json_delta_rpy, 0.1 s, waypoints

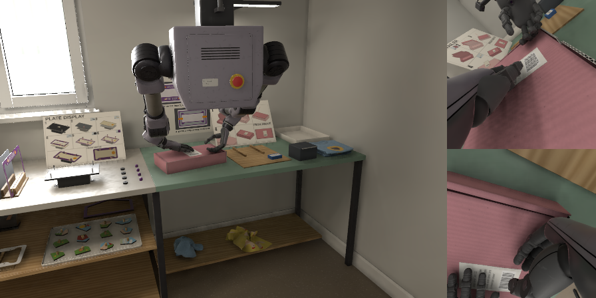R 612 -75 101, 1 96 -29, -22 -28 -94, 19, tips 15 30 124, 22 64 125, 5 63 125, -12 65 122, -32 66 109. L 624 93 30, 17 -17 -97, -39 89 -23, 28, tips 55 -104 75, 30 -142 98, 5 -152 102, -20 -145 97, -44 -122 85. Base. Camera -1141 243 610, 93 -22 -29, -23 -97 -2

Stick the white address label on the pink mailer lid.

{"right": {"position": {"x": -2.0, "y": -0.8, "z": -2.6}, "rotation": {"roll": 0.6, "pitch": -0.5, "yaw": 0.2}, "grip": 0.23, "thumb": {"thumb_x": 0.1, "thumb_y": -0.2, "thumb_z": 0.0}, "index": {"index_x": -0.1, "index_y": -0.2, "index_z": -0.4}, "middle": {"middle_x": 0.0, "middle_y": 7.3, "middle_z": 1.0}, "ring": {"ring_x": -0.3, "ring_y": 0.0, "ring_z": 0.0}, "little": {"little_x": 0.0, "little_y": 0.1, "little_z": 0.0}}, "left": {"position": {"x": -10.6, "y": -9.0, "z": -3.4}, "rotation": {"roll": 0.9, "pitch": 1.0, "yaw": -0.6}, "grip": 0.27, "thumb": {"thumb_x": -0.1, "thumb_y": -0.1, "thumb_z": 0.0}, "index": {"index_x": -0.2, "index_y": 1.7, "index_z": 1.1}, "middle": {"middle_x": 0.0, "middle_y": 1.9, "middle_z": 2.9}, "ring": {"ring_x": -0.1, "ring_y": -0.2, "ring_z": -0.5}, "little": {"little_x": 0.0, "little_y": 0.1, "little_z": -0.1}}, "base": {"forward": -0.3, "left": -0.2, "turn_left": 0.0}}
